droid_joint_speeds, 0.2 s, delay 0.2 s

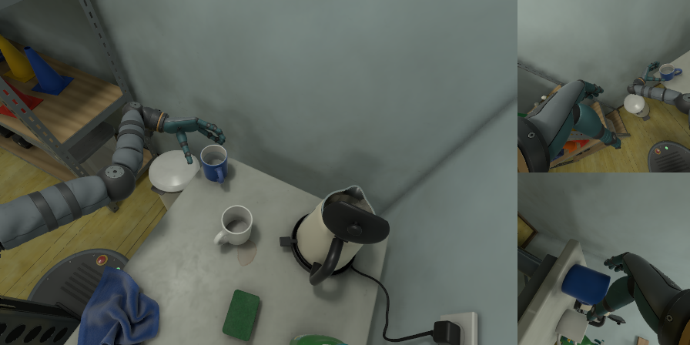R joints 69 22 -79 61 2 -106 26, 553 -324 81, -31 -87 -38, 94 -34 -1, 96, tips 15 -12 123, 21 106 124, 4 106 125, -13 107 122, -28 104 102. L joints 160 -2 -90 55 118 -107 61, 318 -64 501, 0 0 -100, -100 0 0, 96, tips 15 12 123, 21 -106 124, 4 -106 125, -13 -107 122, -28 -104 102. Torso joints 598. Camera 174 -644 707, 51 19 -84, 44 -89 7

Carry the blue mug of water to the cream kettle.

[-0.03, 0.17, -0.15, 0.11, 0.11, 0.07, 0.14, 0.00, 0.000, 0.015, 0.005, 0.000, -0.015, 0.005, 0.000, -0.020, 0.000, 0.000, -0.020, 0.000, 0.000, -0.010, 0.005, -0.01, 0.02, 0.00, 0.05, 0.00, 0.02, 0.03, 0.00, 0.000, 0.000, 0.000, 0.000, 0.000, 0.000, 0.000, 0.000, 0.000, 0.000, 0.000, 0.000, 0.000, 0.000, 0.000, 0.006]
